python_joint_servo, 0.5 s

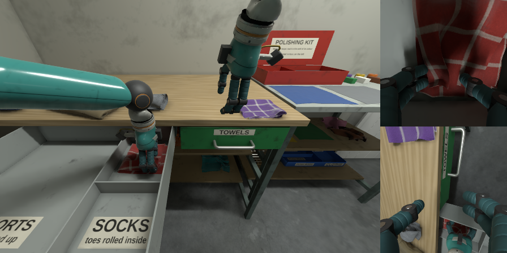R joints 112 46 -112 99 83 -46 -107, 544 -93 920, 37 9 -93, -92 -11 -38, 59, tips 0 -39 146, 12 37 147, -12 38 146. L joints 67 32 -75 68 66 -69 -127, 521 125 709, 8 1 -100, 100 0 8, 47, tips 0 33 145, 12 -32 147, -12 -31 146. Torso joints 481. Base. Head 0 33. Camera 197 0 1056, 84 0 -54, 0 -100 0
right.servo_j([1.948, 0.810, -1.960, 1.720, 1.445, -0.799, -1.868])
right.gripper.move(0.059)
right.move_thumb(0.000, -0.039, 0.146)
right.move_index(0.012, 0.037, 0.147)
right.move_middle(-0.012, 0.038, 0.146)
left.servo_j([1.175, 0.553, -1.303, 1.192, 1.160, -1.203, -2.217])
left.gripper.move(0.047)
left.move_thumb(0.000, 0.033, 0.145)
left.move_index(0.012, -0.032, 0.147)
left.move_middle(-0.012, -0.031, 0.146)
torso.move(0.481)
base.move(0.000, 0.000, 0.000)
head.move(0.000, 0.576)

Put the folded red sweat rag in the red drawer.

right.servo_j([1.950, 0.812, -1.959, 1.722, 1.445, -0.800, -1.867])
right.move_index(0.012, 0.038, 0.147)
left.servo_j([1.184, 0.520, -1.284, 1.096, 1.235, -1.233, -2.311])
left.gripper.move(0.049)
left.move_index(0.012, -0.032, 0.146)
left.move_middle(-0.012, -0.033, 0.147)
